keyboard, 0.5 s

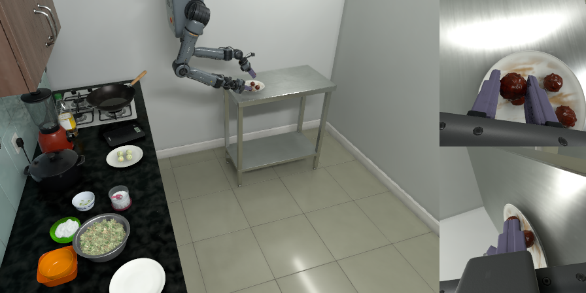R 181 1027 2136, 80 41 44, -36 91 -20, 0. L 228 1002 2312, 60 80 -1, -3 0 -100, 34. Base. Camera 1088, -2 58 81, 100 3 0

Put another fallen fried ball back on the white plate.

L> a57 f46 s37 x2
